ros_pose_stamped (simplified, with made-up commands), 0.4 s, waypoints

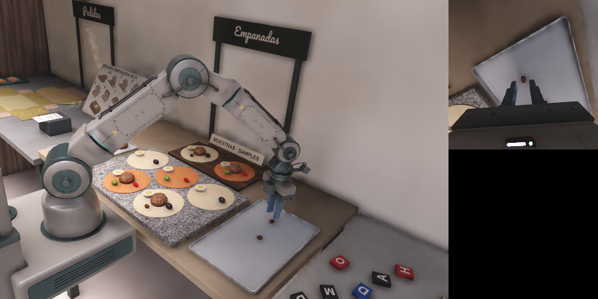R 542 -328 866, 0 0 -100, -36 -93 0, 26. Base. Camera -276 -778 1489, 70 58 -42, 67 -74 9
pose: {position: {x: 0.5422, y: -0.3283, z: 0.8660}, orientation: {x: -0.983, y: 0.182, z: 0.002, w: 0.001}}
gripper: {position: 0.0261}
base: {forward: 0.0000, left: 0.0000, turn_left: 0.000}

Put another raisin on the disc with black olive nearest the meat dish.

pose: {position: {x: 0.5420, y: -0.3284, z: 0.8370}, orientation: {x: -0.983, y: 0.182, z: 0.002, w: 0.001}}
gripper: {position: 0.0201}
base: {forward: -0.0001, left: 0.0000, turn_left: 0.000}
